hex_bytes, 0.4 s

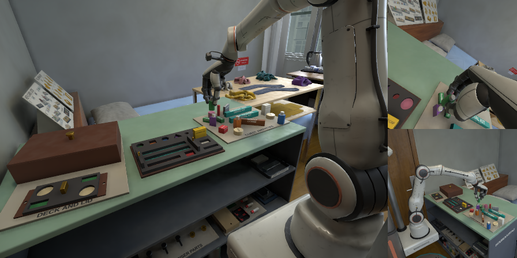R 71 289 881, -2 100 -4, -45 2 89, 19, tips 22 46 177, 33 88 178, 9 85 178, -15 61 80, -31 59 72. Base. Camera 419, -2 44 90, 100 5 0

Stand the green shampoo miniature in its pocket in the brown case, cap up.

C8678282A83583380DF83800800800800800800800800800800800800800800800800800800
